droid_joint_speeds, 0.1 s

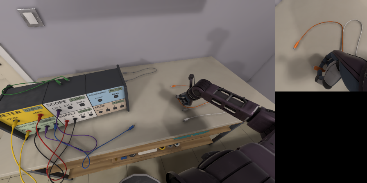R joints -13 73 3 108 59 -66 137, 430 -412 846, 56 47 -68, -14 -76 -64, 1, tips 15 28 90, 17 46 92, 5 38 52, -9 36 47, -18 35 43. Torso joints 642. Base. Head -22 47. Camera 124 -36 1363, 64 -25 -73, -37 -93 0

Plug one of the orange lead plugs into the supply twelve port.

[0.00, 0.00, 0.00, -0.02, 0.01, 0.01, -0.02, 0.99, 0.000, 0.000, 0.000, 0.000, 0.000, 0.000, 0.000, 0.000, 0.000, 0.000, 0.000, 0.000, 0.000, 0.000, 0.000, 0.000, -0.024, 0.173, 0.00, 0.00, 0.00]
